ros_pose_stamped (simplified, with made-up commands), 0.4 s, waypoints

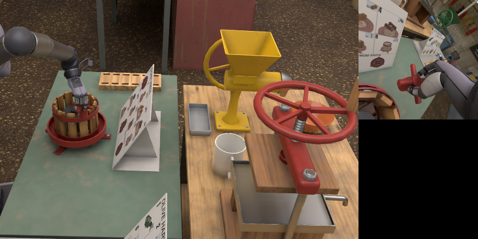R 390 -244 252, 0 -1 -100, 22 -98 1, 15, tips 12 20 104, 13 57 105, 5 38 53, -9 35 47. Base. Camera 333 -1617 1225, 25 76 -60, 96 -27 6
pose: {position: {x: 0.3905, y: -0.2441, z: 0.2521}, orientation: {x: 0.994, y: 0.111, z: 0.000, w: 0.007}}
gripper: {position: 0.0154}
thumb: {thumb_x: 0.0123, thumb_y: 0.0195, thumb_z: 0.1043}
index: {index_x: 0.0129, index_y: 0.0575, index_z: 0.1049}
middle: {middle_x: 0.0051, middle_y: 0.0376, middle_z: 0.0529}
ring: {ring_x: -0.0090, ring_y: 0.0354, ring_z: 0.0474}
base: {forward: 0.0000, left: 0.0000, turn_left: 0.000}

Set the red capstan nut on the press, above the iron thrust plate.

pose: {position: {x: 0.3670, y: -0.1251, z: 0.2614}, orientation: {x: 0.998, y: 0.063, z: -0.005, w: 0.005}}
gripper: {position: 0.0005}
thumb: {thumb_x: 0.0137, thumb_y: 0.0356, thumb_z: 0.1002}
index: {index_x: 0.0144, index_y: 0.0427, index_z: 0.1007}
middle: {middle_x: 0.0052, middle_y: 0.0377, middle_z: 0.0529}
ring: {ring_x: -0.0090, ring_y: 0.0355, ring_z: 0.0474}
base: {forward: 0.0000, left: 0.0001, turn_left: 0.000}
